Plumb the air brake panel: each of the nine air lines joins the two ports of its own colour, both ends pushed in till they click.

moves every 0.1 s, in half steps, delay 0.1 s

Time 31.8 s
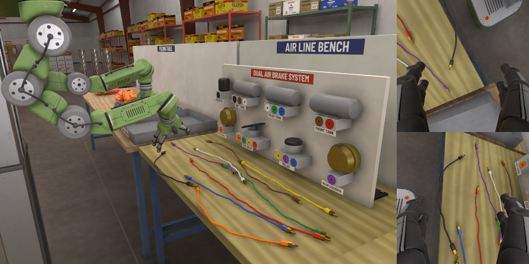C516 R468596550495580560580467549126t518426647i518574647m482574647r482426647e402555482 L433589613500600500400500506126t518574647i518426647m482426647r482574647e367536576

R521498438460476490500e535486515
R521494438461480492500e533488514
R524488441464482492500e529488513
R524484444467484492500e526488513
R523482445470486491500
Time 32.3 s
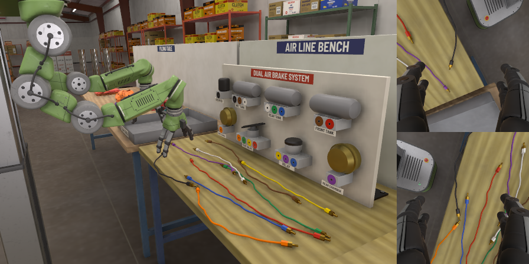C516 R474595535494595532567480572126t518426647i518574647m482574647r482426647e408552484 L434589613500600500400500506126t518574647i518426647m482426647r482574647e367535576

R520480451473488491500
R519480458476490494500
R517482464480492495500
R513484468484494496500
R509486476487496496500e510498504
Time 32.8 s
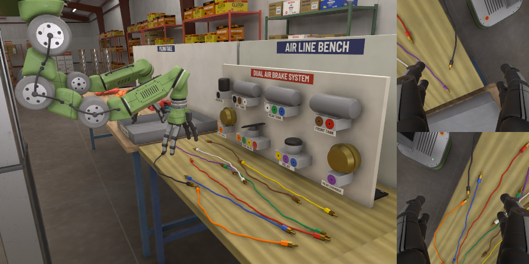C516 R480591522498600508557494582126t518426647i518574647m482574647r482426647e413549486 L433589613500600500400500506126t518574647i518426647m482426647r482574647e366535576

R506490481489496498500e507500504
R504492490493498499500e506500503
R501494496e504498501
Re500500500
hold
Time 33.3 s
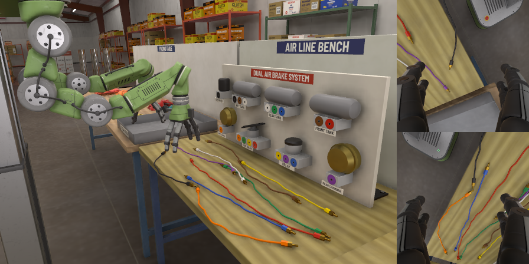C516 R482588517500600500555500583126t518426647i518574647m482574647r482426647e415548487 L434589613500600500400500506126t518574647i518426647m482426647r482574647e367536576

hold
R499500499
Lt500499500i500501500m500501500r500499500
R495504509t500506500i500494500m500494500r500506500 L497504503500498500500t500494500i500506500m500506500r500494500
R487510526t500512500i500488500m500488500r500512500 L496510510499492499500t500488500i500512500m500512500r500488500
R477522555t500511500i500489500m500489500r500511500 L494522522500486497500t500489500i500511500m500511500r500488500
R466536588500502500500t500509499i500489499m500489499r500511499 L492538536501478499500t500491500i500511500m500511500r500489500
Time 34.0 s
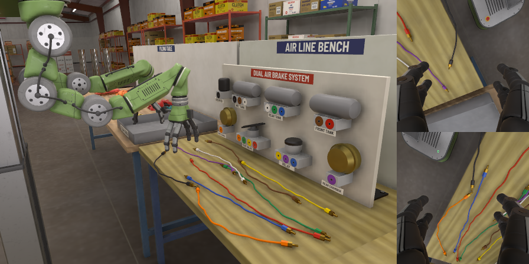C516 R480590521500600500555500583114t518435647i518565647m482565647r482435647e414548488 L433590614500600500400500502114t518565647i518435647m482435647r482565647e367536576

R458546608500504500500t500506500i500489500m500489500r500511500 L491546543500472500500t500494500i500511500m500511500r500489500
R455548611501504499500t500505500i500489500m500489500r500511500 L492548544500472500500t500495500i500511500m500511500r500489500
R455548611t500506500i500488500m500488500r500512500 L492546544500472500500t500495500i500511500m500511500r500489500
R457546610501502499500t500507500i500489500m500489500r500511500 L491546543501472499500t500493500i500511500m500511500r500489500
R457546610503504500500t500508500i500489500m500489500r500511500 L491546543501472499500t500492500i500511500m500511500r500489500
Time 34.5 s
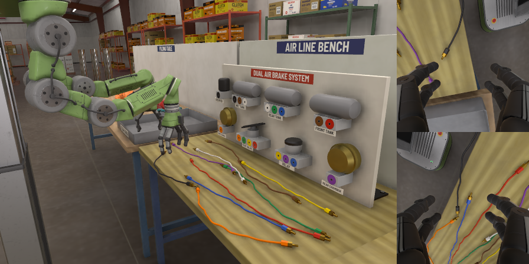C516 R469603550500600499558501582087t518445647i518548647m482548647r482452647e414551496 L431603626500600499403500477088t518555647i518451647m482451647r482549647e369540580

R455546611503504500500t500508500i500488500m500488500r500512500 L491546543501472499500t500492500i500511500m500511500r500489500
R457546610t500509500i500488500m500488500r500512500 L491546543501470499500t500492500i500512500m500512500r500488500
R457546610503502500500t500509500i500488500m500488500r500512500 L491546543501470501500t500491500i500512500m500512500r500488500
R458544605503504500500t500509500i500488500m500488500r500512500 L492544541501474501500t500491500i500512500m500512500r500488500
R462540595t500511500i500488500m500488500r500512500 L492538539501476499500t500490500i500513500m500513500r500487500
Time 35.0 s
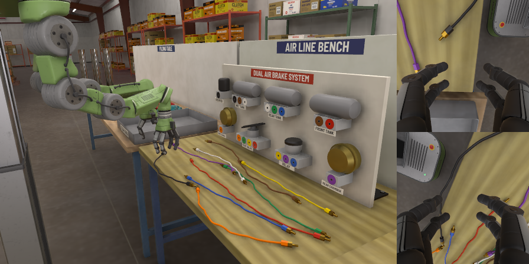C516 R458616579500600499560501580057t518459647i518532647m482532647r482468647e416550513 L429616638500600499412499452058t518542647i518468647m482468647r482532647e372544586

R471530574503502500500t500512500i500487500m500487500r500513500 L493530529501480499500t500488500i500513500m500513500r500487500
R479518546t500512500i500494500m500494500r500506500 L495518517501488499500t500488500i500506500m500506500r500494500
R488508522t500512500i500494500m500494500r500506500 L497506506503494500500t500487500i500506500m500506500r500494500
Rt500512500 L497500500t500490499i500502499m500502499r500498499
Rt500507498i500486496m500486496r500514496 L498498496t500492497i500515495m500515495r500485495
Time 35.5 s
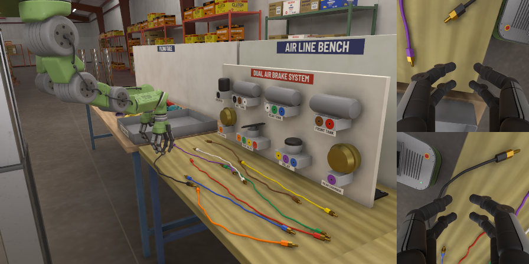C516 R452623594500600499561501579026t518477647i518519647m482519647r482481647e417546526 L428622645500600500419500441027t518524647i518481647m482481647r482519647e374545591

Rt500502500i500499500m500499500r500501500 Lt500497500i500502500m500502500r500499500
R501498499t500504499i500495498m500496498r500504498 Lt500497499i500504499m500504499r500496499
Rt500501501i500506502m500506502r500494502 Lt500488496i500513494m500513494r500487494
Ri500504501m500504501r500496501 Lt500499501i500496501m500496501r500504501 B501499500
B506496500
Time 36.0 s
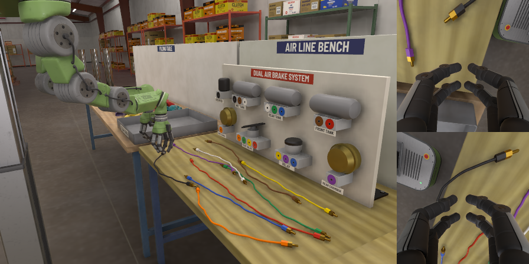C516 R452622594500600500561500579015t518483646i518514646m482514646r482486646e417546526 L428622645500600500419500441003t518512644i518493643m482493643r482507643e374545591

Lt500505503 B515489500
L504498496500500500500 B524482500
B533475500
B541470500
B546466500
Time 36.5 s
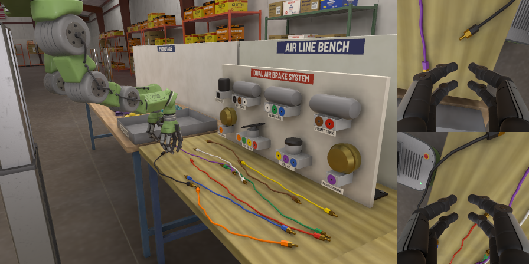C516 R469622591500600500561500579018t518483647i518517647m482517647r482483647e435546523 L445622641501600500419501441018t518517647i518483646m482483646r482517646e391545588

B549464500
B550464500
B549465500
B545467500
B541470500
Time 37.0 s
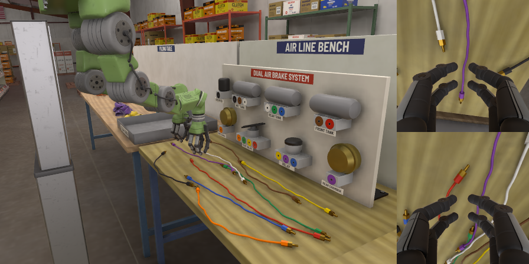C516 R502623586500600500561500579018t518483647i518517647m482517647r482483647e467546518 L478622636500600500419500441018t518517647i518483646m482483646r482517646e423545583

B534475500
B526481499
B516488499
L492498500
hold
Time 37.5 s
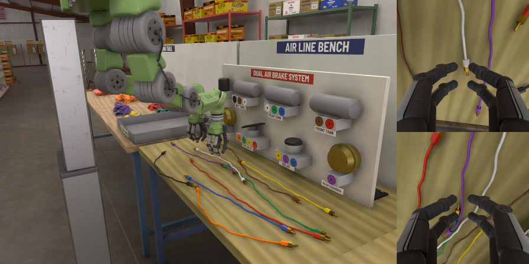C516 R517623583499600500561500579018t518483647i518517647m482517647r482483647e481546515 L494622633500600500419500441018t518517647i518483646m482483646r482517646e437546580

hold
hold
hold
hold
hold
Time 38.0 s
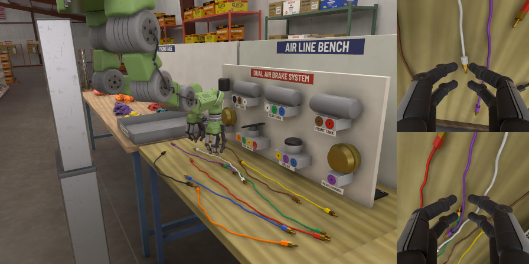C516 R516622584500600500561500579018t518483647i518517647m482517647r482483647e481546516 L492622634500600500419500441018t518517647i518483646m482483646r482517646e438545580

hold
hold
hold
R493506502
R489518506
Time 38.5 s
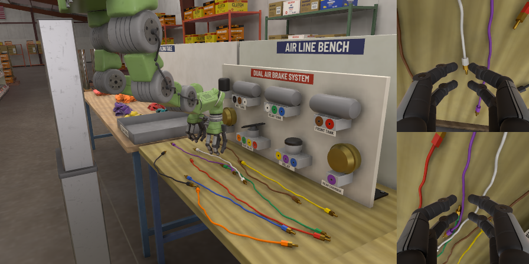C516 R516623584500600500561500579018t518483647i518517647m482517647r482483647e481546516 L492622634500600500419500441018t518517647i518483646m482483646r482517646e438546580

R484534512
R480544516500500497500
R484546512
R490538505
R496526499
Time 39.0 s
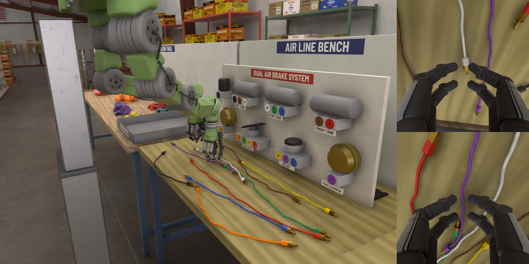C516 R512633587501600499561500579018t518483647i518517647m482517647r482483647e481546520 L492622634500600500419500441018t518517647i518483646m482483646r482517646e438546580

R498516496
hold
R500504494t500501500
hold
R498504496
Rt500503500i500498500m500497500r500503500
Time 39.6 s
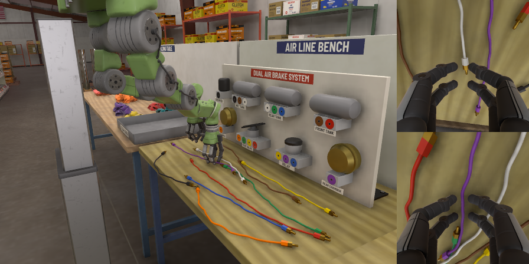C516 R512636588501600500561500579018t518483647i518517646m482517647r482483647e481546522 L492622634500600500419500441018t518517647i518483646m482483646r482517646e438546580

Rt500505500i500495500m500495500r500505500
R498506496m500495500
Rt500505500i500495500m500495500r500505500
Rt500505500i500495500m500495500r500505500
Rt500505500i500495500m500495500r500505500
Rt500506500i500495500m500495500r500505500
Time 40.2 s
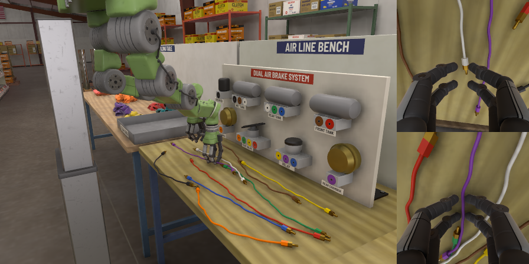C516 R512635587501600500561500579008t518486647i518511647m482511647r482489647e482546522 L492622634500600500419500441018t518517647i518483646m482483646r482517646e438546580

Rt500506500i500495500m500494500r500506500
R500504494t500506500i500495500m500494500
R500498494t500507499i500494499m500493499r500508499
R500488494t500508499i500493499m500496498r500504498
R498464496t500505498i500495498m500493497r500507497
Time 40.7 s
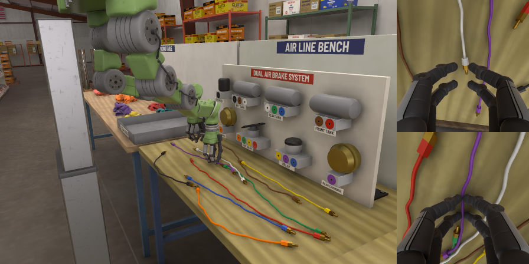C516 R512635588501600499561500579000t518492648i518508648m482509649r482490649e481546522 L492622634500600500419500441018t518517647i518483646m482483646r482517646e438546580

R494442497t500511495i500485493m500483493r500516493
R490426496t500517491i500475487m500474487r500526487 L498496496
R487418499t500521489i500470483m500469483r500531483
R485418502t500521489
R485426502i500471483
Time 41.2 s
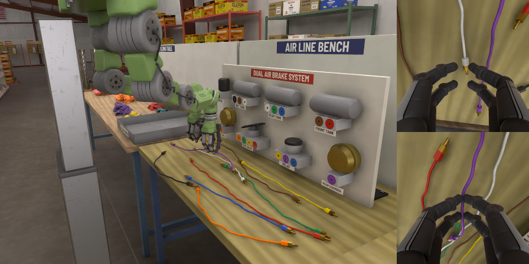C516 R510618588501600500561499579000t518493648i518507648m482508648r482491648e478544517 L492622634500600500419500441018t518517647i518483646m482483646r482517646e438545580

R487442502
R490456502
R493476499
hold
hold
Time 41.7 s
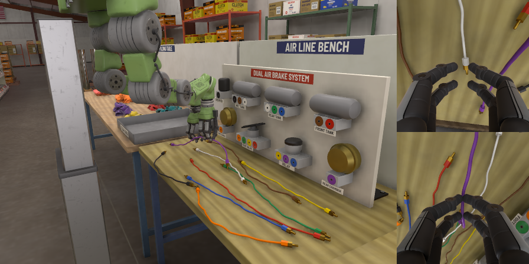C516 R507606589501600500561499579000t518493648i518507648m482508648r482491648e477541517 L492622634500600500419500441018t518517647i518483646m482483646r482517646e438545580

hold
hold
hold
R500498494
hold
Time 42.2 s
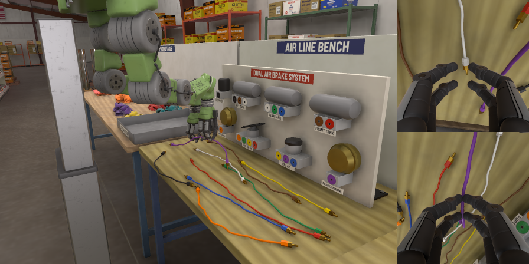C516 R507606588501600499561500579000t518493648i518507648m482508648r482491648e477541517 L492622634500600500419500441018t518517647i518483646m482483646r482517646e438545580

hold
hold
R491490492
R480480487
R463472475501502501500
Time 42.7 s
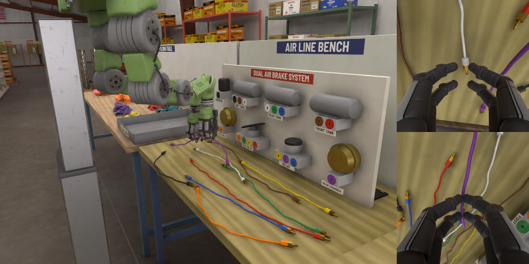C516 R507605588501600500561500579000t518493648i518507648m482508648r482491648e477541516 L492622634500600500419500441018t518517647i518483646m482483646r482517646e438545580

R452470461500504503500
R447478451e473516456
R447488449499504501500
R447496446499506501500
R447502446499506501500
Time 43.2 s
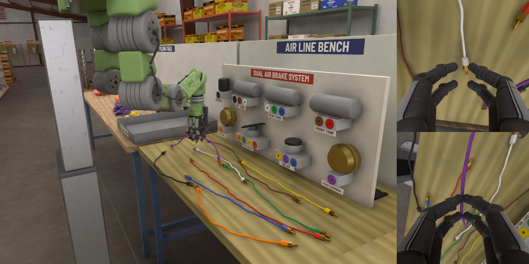C516 R494599577500600500564500577000t518493648i518507648m482508648r482491648e468545502 L492622634500600500419500441018t518517647i518483646m482483646r482517646e438546580

R451514447
R457528450500502500500
R466546463500502500500
R475560483
R483566506
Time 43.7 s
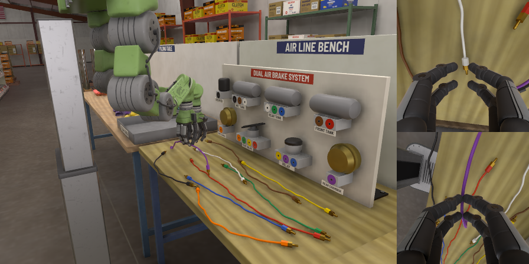C516 R482607565500600501566499575000t518493648i518507648m482508648r482491648e463550490 L492622634500600500419500441018t518517647i518483646m482483646r482517646e438546580

R488566522
R493564529
R493566526500500500500
R494566522
R495560514
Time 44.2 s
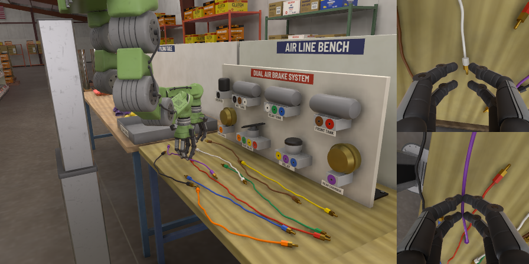C516 R480626571500600499566501575000t518493648i518507648m482508648r482491648e463554498 L492622634500600500419500441018t518517647i518483646m482483646r482517646e438546580

R498544509
R499526504
R500510500
hold
hold
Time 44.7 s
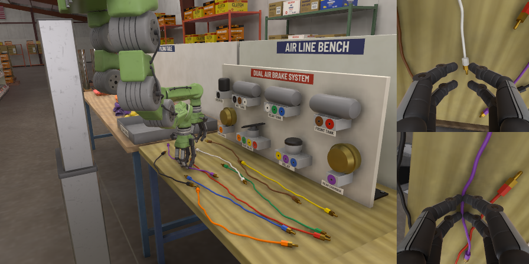C516 R480634574500600499566500575000t518493648i518507648m482508648r482491648e464556500 L492622634500600500419500441018t518517647i518483646m482483646r482517646e438546580

hold
hold
R499500499
R499498499
R500488494
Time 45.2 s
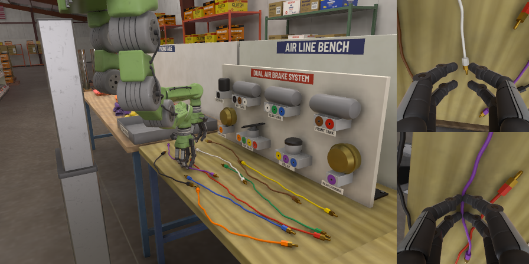C516 R479634574500600500566500575000t518493648i518507648m482508648r482491648e464556500 L492622634500600500419500441018t518517647i518483646m482483646r482517646e438546580

R501474493500502500500
R504454487500506500500
R505434483500508500500
R506426481500510500500e499488480
R505426483500512500500
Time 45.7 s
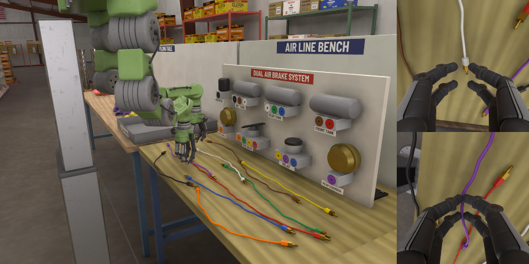C516 R480625571500600500568500573000t518493648i518507648m482508648r482491648e463554496 L492622634500600500419500441018t518517647i518483646m482483646r482517646e438546580

R503426481500514500500
R503426481500516500500
R502428483497518500500
R501434484497518500500
R501450487499514501500
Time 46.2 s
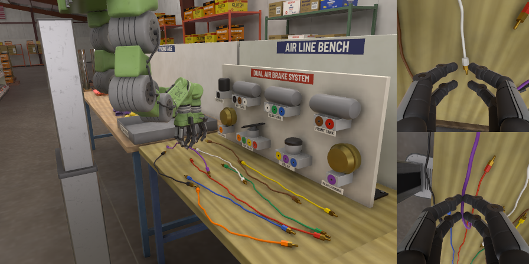C516 R482604567500600500579500562000t518493648i518507648m482508648r482491648e463547492 L492622634500600500419500441018t518517647i518483646m482483646r482517646e438546580

R501468490500508500500
R500484494500504500500
hold
hold
R500500497
